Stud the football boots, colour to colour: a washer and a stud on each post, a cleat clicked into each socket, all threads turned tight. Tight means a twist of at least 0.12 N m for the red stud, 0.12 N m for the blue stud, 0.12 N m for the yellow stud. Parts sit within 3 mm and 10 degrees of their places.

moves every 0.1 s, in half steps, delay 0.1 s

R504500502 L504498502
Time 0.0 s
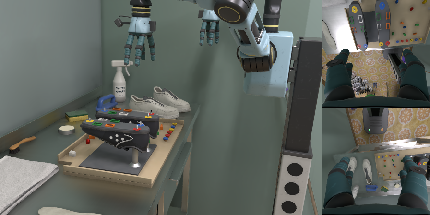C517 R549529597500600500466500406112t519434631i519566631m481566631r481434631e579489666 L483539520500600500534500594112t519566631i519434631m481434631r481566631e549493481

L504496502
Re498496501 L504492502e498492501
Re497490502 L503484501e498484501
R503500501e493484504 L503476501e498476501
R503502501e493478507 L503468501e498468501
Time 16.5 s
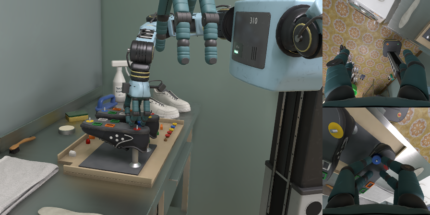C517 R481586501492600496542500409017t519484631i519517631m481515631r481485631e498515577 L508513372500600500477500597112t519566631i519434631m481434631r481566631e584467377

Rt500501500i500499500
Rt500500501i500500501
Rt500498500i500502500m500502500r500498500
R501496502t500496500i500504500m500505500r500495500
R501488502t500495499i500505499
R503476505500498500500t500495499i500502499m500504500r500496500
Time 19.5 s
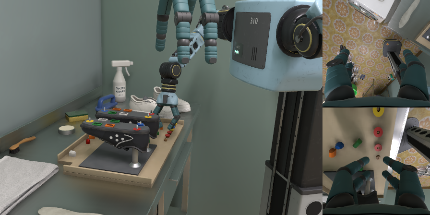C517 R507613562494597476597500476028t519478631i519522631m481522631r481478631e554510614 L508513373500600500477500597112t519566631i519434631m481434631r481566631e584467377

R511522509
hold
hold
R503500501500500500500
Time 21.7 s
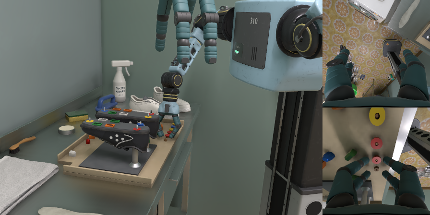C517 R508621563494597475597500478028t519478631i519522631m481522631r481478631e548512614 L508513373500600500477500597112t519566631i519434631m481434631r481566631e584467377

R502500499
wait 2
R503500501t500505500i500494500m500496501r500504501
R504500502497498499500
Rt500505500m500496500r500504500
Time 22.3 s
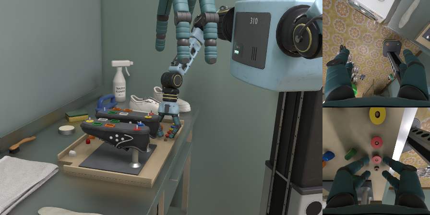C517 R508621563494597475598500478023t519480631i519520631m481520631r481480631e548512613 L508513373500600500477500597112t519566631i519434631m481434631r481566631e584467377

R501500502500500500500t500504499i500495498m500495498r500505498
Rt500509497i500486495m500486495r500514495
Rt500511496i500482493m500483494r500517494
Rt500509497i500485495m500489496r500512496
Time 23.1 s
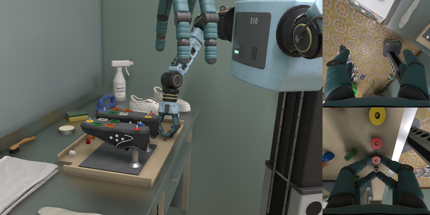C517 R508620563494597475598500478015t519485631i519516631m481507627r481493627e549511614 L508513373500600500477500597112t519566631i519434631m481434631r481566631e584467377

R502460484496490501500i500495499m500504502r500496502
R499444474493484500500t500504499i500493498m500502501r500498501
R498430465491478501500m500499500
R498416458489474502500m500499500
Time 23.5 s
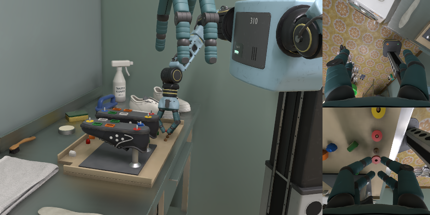C517 R508613560496596472599500484016t519484631i519516631m481511629r481489629e554510614 L508513373500600500477500597112t519566631i519434631m481434631r481566631e584467377

R496408452488470501500i500494498m500501500
R496404447488470501500t500503499r500499500
R494404441487470499500i500495499m500502501r500498501
R491408434487472499500
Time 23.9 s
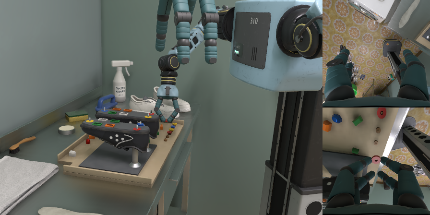C517 R507598552500594466600500500016t519484631i519516631m481511629r481489629e557508614 L508513373500600500477500597112t519566631i519434631m481434631r481566631e584467377

R488414426489474498500i500494498m500499500r500500499
R483424415490478500500m500499500r500501500
R479434405493484500500m500501500r500499500
R478448396m500501500r500499500
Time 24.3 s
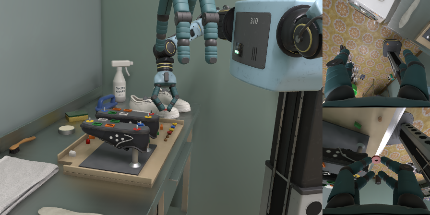C517 R504584539506592461599500514016t519484631i519516631m481511630r481489629e549510614 L508513373500600500477500597112t519566631i519434631m481434631r481566631e584467377

R477462392500498500500i500495498r500499500
R477476388503506501500i500494498
R476488386506514501500t500504499i500492497m500498499r500502499e367512440
R476496386506520501500t500505499i500491497m500497499r500503499
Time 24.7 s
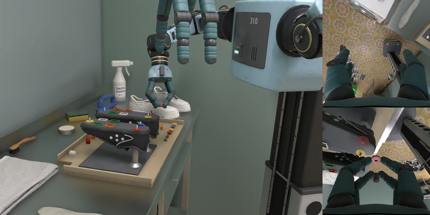C517 R500578521506592462599500515016t519484631i519516631m481512630r481488629e528513607 L508513373500600500477500597112t519566631i519434631m481434631r481566631e584467377

R476500386508522502500m500497499r500504499
R474504387508526502500
R471508389510528500500t500504499i500493498m500501500r500500501
R466508397510530500500t500503499i500495498m500502501r500497501
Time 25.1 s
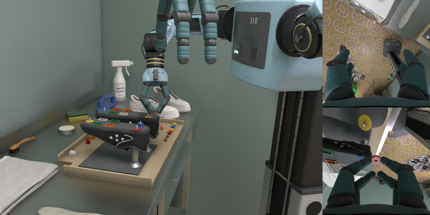C517 R495578502501594467600499502015t519484631i519516631m481509629r481491628e508514592 L508513373500600500477500597112t519566631i519434631m481434631r481566631e584467377

R461510410510532500500i500496499m500503501r500496501
R454510439508530502500t500502499i500497499m500504501r500496501
R451512468506526501500i500497499r500497501
R457512498504518502500t500501500i500497499m500503501r500497501
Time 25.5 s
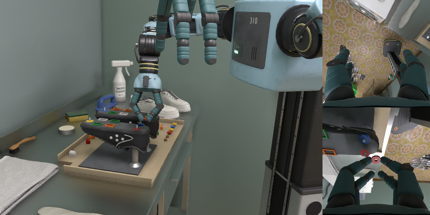C517 R488580488497596473599499485016t519484631i519516631m481513630r481487630e498515578 L508514372500600500477500597112t519566631i519434631m481434631r481566631e584467377

R467512512501512502500t500504499i500494498m500499500r500501500
R481508515t500505498i500491497m500495498r500505498
Ri500492497r500504498
Rt500504499i500493498m500498499r500502499
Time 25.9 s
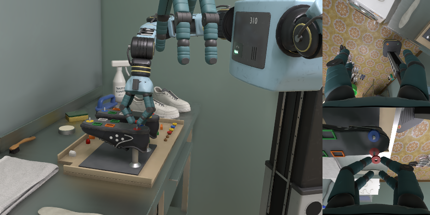C517 R482582489494596474598500478015t519484631i519516631m481511629r481489629e498516578 L508513372500600500477500597112t519566631i519434631m481434631r481566631e584467377

hold
Rt500505499i500491497m500499500r500501500
Ri500492497
Rt500504499i500493498m500501501r500500501
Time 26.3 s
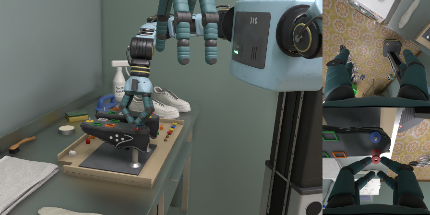C517 R482582489494596474598500478015t519484631i519516631m481510629r481490629e498516578 L508514372500600500477500597112t519566631i519434631m481434631r481566631e584467377

Rt500503499i500495498m500502501r500498501
R502500503i500496499m500503501r500497501
Rt500502499i500497499m500503501r500497501
Rm500503501r500497501
R502498503t500501500m500503501r500497501
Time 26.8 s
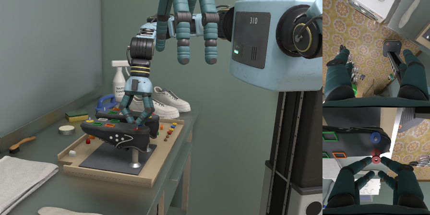C517 R482582489494596474598500478016t519484631i519516631m481512630r481488630e498516578 L508513372500600500477500597112t519566631i519434631m481434631r481566631e584467377

Rt500502500m500501500r500499500
Rt500503499i500495498m500499499r500501499
Rm500499500
R501502502t500503499i500496499r500501500
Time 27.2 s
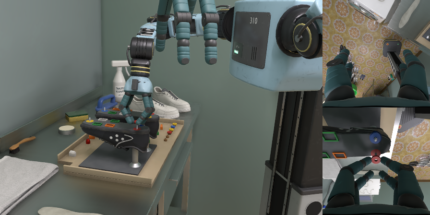C517 R482582489494596474598500478016t519484631i519516631m481513630r481487630e498516578 L508513372500600500477500597112t519566631i519434631m481434631r481566631e584467377

R501508502502500499500t500504499i500495499m500499500r500501500
R501512502i500493498m500497499r500502500
R501514502m500498499
R501512502t500503499i500494498m500499500r500501500
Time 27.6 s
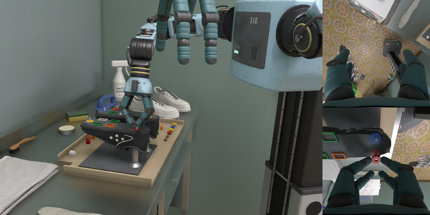C517 R482583489495597475598500478016t519484631i519516631m481512630r481488630e498517577 L508513372500600500477500597112t519566631i519434631m481434631r481566631e584467377

R501510502t500502499i500495498m500502500r500498500
R502506503i500496499m500503501r500497501
R502506503t500502500i500497499
Rt500503499i500496498m500500501r500499500
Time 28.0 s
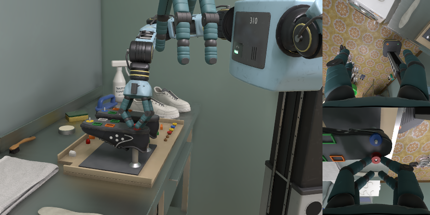C517 R482585489495597475598499478016t519484631i519516631m481513630r481487630e498517577 L508513372500600500477500597112t519566631i519434631m481434631r481566631e584467377

R503502501t500505499i500493498m500497499r500503499
Rt500504499i500494498m500498499r500502499e497492495
Rt500503499i500495499r500501500
Rt500502499i500496499m500502500r500499500
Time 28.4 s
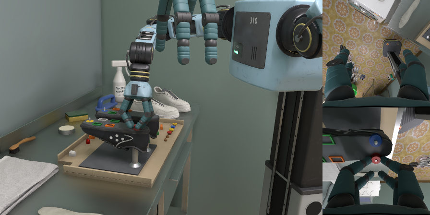C517 R482585489495597475598500478016t519484631i519516631m481512629r481488630e498517577 L508513372500600500477500597112t519566631i519434631m481434631r481566631e584467377

Ri500497499m500503501r500498501
Rt500502500
Rt500501500i500498499m500501500r500499500
Rt500501500i500499500m500498499r500501499
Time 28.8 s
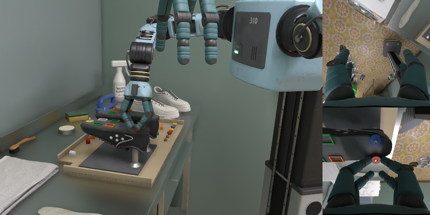C517 R482585489495597475598500478016t519484631i519516631m481514630r481487630e498516577 L508513372500600500477500597112t519566631i519434631m481434631r481566631e584467377

Rt500498500i500502500m500500499r500499500
Rt500496500i500504500m500503500r500496500
R502492503t500495500i500505500m500505500r500495500
R502480506
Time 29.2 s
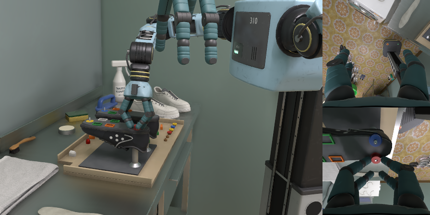C517 R482585489495597475598500478022t519481631i519519631m481515629r481485630e498516577 L508513372500600500477500597112t519566631i519434631m481434631r481566631e584467377

R506470523498500501500m500503501r500496501
R515472550m500503501r500496501
R524478585497498502500m500504501
R530482612496498501500r500497501
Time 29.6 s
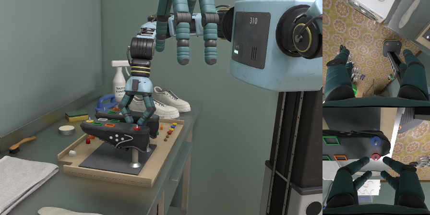C517 R483581494494596474598500478027t519478631i519522631m481519630r481481631e502514584 L508514372500600500477500597112t519566631i519434631m481434631r481566631e584467377

R533484627496498501500
R534486636496500501500
R536494638496500501500r500499500
R537502637
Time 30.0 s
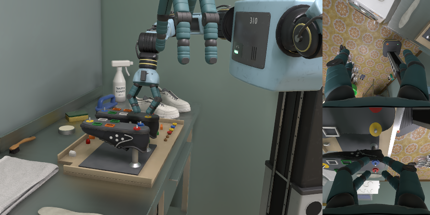C517 R488579515493596471598500479028t519478631i519522631m481521630r481479631e521513603 L508513373500600500477500597112t519566631i519434631m481434631r481566631e584467377

R538512634497500499500
R539524633497502499500
R542540629496502501500e643484536
R545554619e628486522
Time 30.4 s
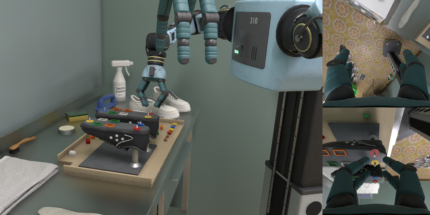C517 R494581537493595469598500478028t519478631i519522631m481521630r481478631e547510613 L508513373500600500477500597112t519566631i519434631m481434631r481566631e584467377

R545570609e603488510
R546584599500500500500
R546594592
R545598588500500500500
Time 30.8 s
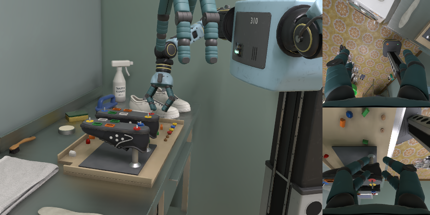C517 R502593555493594467598500478028t519478631i519522631m481521630r481478631e561508614 L508513373500600500477500597112t519566631i519434631m481434631r481566631e584467377

R542596580
R538588571
R532574558e496508501
R525556544
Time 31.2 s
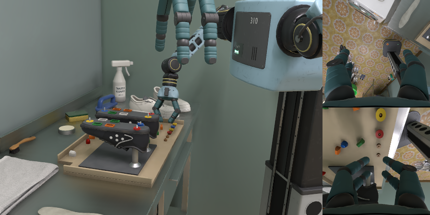C517 R508609567493594466598500478028t519478631i519522631m481521630r481478631e562507614 L508513373500600500477500597112t519566631i519434631m481434631r481566631e584467377

R516536528
R510518515
hold
hold
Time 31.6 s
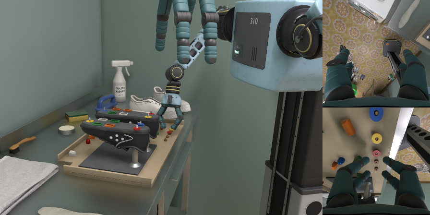C517 R510615572493594467598500478028t519478631i519522631m481521630r481478631e562508614 L508513373500600500477500597112t519566631i519434631m481434631r481566631e584467377

hold
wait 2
R502500499
R501500497
hold
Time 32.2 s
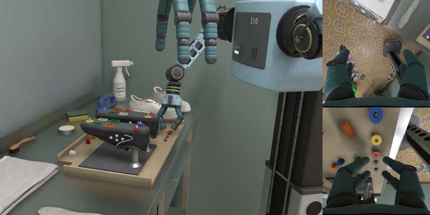C517 R511615572493594467598500478028t519478631i519522631m481521630r481478631e562508614 L508513373500600500477500597112t519566631i519434631m481434631r481566631e584467377

hold
hold
R502506499
R503514501
R503520501
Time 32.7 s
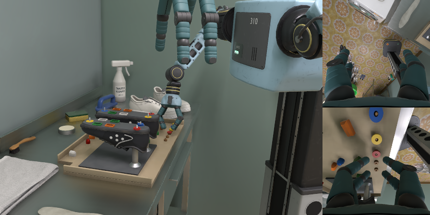C517 R510616572493594467598500478028t519478631i519522631m481521630r481478631e561508614 L508513373500600500477500597112t519566631i519434631m481434631r481566631e584467377

R503522501
R502520499e474500498
R502514499e476498497
R503508501
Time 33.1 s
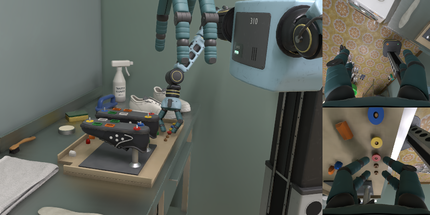C517 R510620572493594467598500478028t519478631i519522631m481521630r481478631e557509614 L508513373500600500477500597112t519566631i519434631m481434631r481566631e584467377

hold
hold
hold
R502500499498500501500t500505500i500494500m500496501r500505500
hold
